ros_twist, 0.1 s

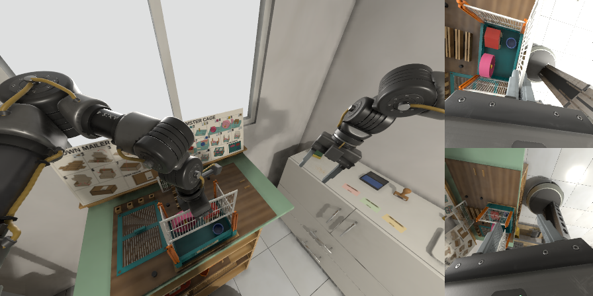R 461 -325 1247, 0 31 -95, -70 -68 -22, 70. L 385 40 1168, 7 -16 -99, -91 -42 1, 4. Base. Camera 136 -5 1620, 78 -4 -63, -5 -100 0

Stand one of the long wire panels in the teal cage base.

right_twist: {linear: {x: 0.000, y: 0.000, z: 0.000}, angular: {x: 0.00, y: 0.00, z: 0.00}}
right_gripper: {position: 0.070}
left_twist: {linear: {x: 0.005, y: 0.003, z: -0.042}, angular: {x: 0.00, y: 0.00, z: 0.00}}
left_gripper: {position: 0.000}
cmd_vel: {linear: {x: 0.000, y: 0.000}, angular: {z: 0.00}}
